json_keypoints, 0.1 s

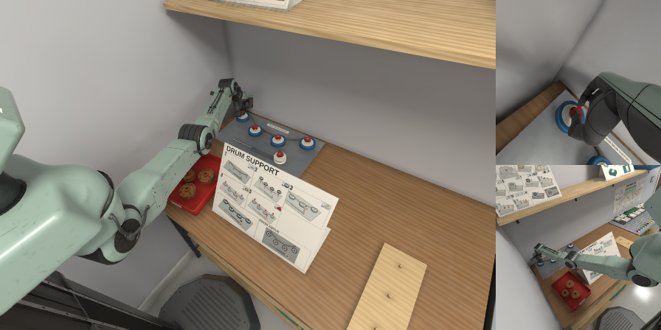R 869 337 62, 0 -1 -100, 97 22 0, 11, tips 23 35 129, 24 76 131, 8 53 77, -13 50 69. Base. Camera 123 -403 855, 45 47 -76, 62 -77 -10
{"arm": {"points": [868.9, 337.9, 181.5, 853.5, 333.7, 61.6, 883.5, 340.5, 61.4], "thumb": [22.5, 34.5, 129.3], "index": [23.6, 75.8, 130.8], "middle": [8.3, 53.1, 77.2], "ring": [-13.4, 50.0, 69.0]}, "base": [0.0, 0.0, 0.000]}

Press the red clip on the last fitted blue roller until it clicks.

{"arm": {"points": [868.4, 337.8, 186.0, 858.7, 334.9, 66.0, 878.2, 339.4, 66.0], "thumb": [23.5, 47.5, 123.4], "index": [25.6, 63.7, 124.9], "middle": [8.3, 54.3, 75.9], "ring": [-13.4, 52.1, 67.6]}}
